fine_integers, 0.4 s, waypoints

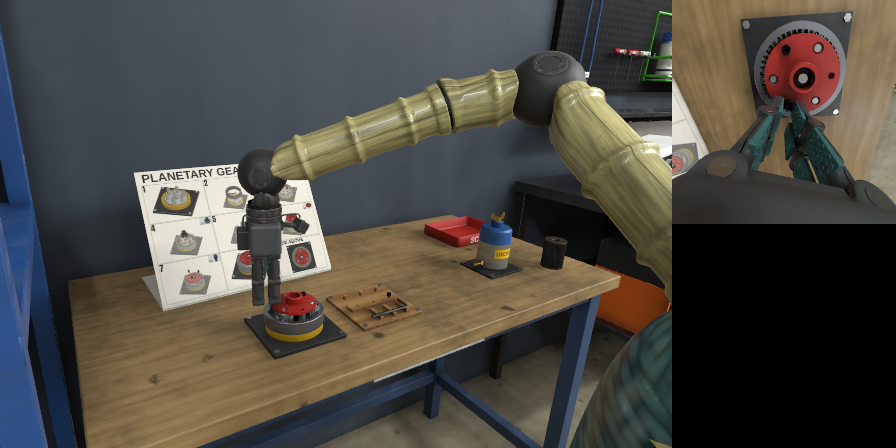R 770 20 80, 0 -1 -100, -91 42 0, 14. Base. Camera 66 376 473, 77 -56 -31, -58 -81 3
77041,1994,8047,16971,-26397,81,1402,0,0,0

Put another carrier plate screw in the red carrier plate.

77046,1934,7956,16998,-26435,-52,2283,6,2,10
